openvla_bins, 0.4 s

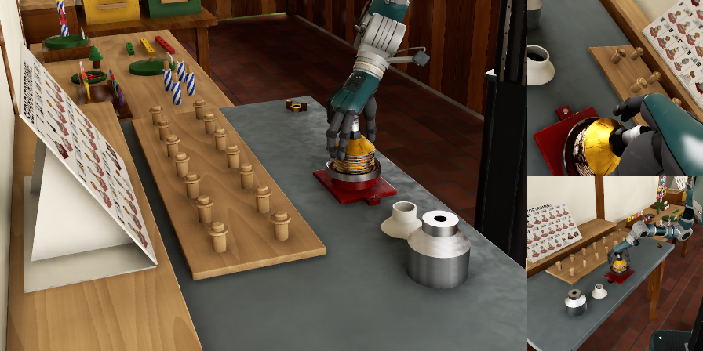R 180 -62 1372, 3 91 41, -69 32 -64, 94, tips 15 -8 124, 24 101 125, 6 101 125, -10 40 66, -21 39 60. Base. Camera 615, -4 -91 -42

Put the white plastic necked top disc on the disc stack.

127 89 105 129 118 125 250 128 128 128 128 128 128 128 128 128 128 128 128 128 128 128 128 128 128
